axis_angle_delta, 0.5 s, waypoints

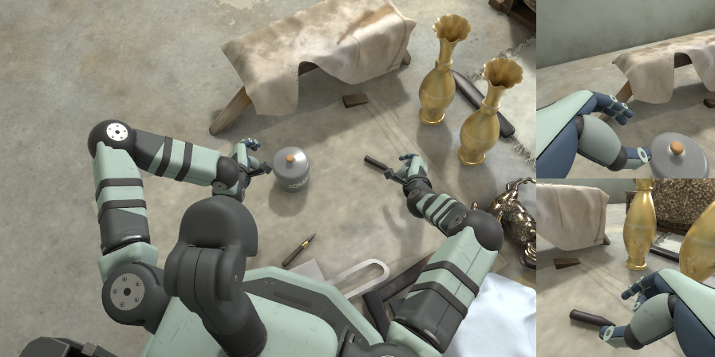R 650 -106 81, 27 66 -70, 93 -38 0, 29, tips 13 11 104, 13 68 105, 5 37 62, -8 34 56. L 525 202 188, 55 -35 -76, -64 -76 -11, 44, tips 13 -11 104, 20 -67 105, 5 -68 105, -9 -34 56. Camera -77 -193 1353, 41 27 -87, 35 -93 -12

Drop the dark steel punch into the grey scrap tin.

right position: 2.5 2.8 -4.3; gripper: 2.1; thumb: 0.0 0.5 0.0; index: 0.0 -0.4 0.0; middle: 0.0 0.1 0.0; ring: 0.0 0.0 0.0
left position: 3.5 -3.3 -5.0; rotation: -0.18 -0.98 0.13 0.3; gripper: 3.0; thumb: 0.0 -0.9 -0.1; index: -0.1 0.7 0.0; middle: 0.0 0.7 -0.1; ring: 0.0 0.0 -0.1
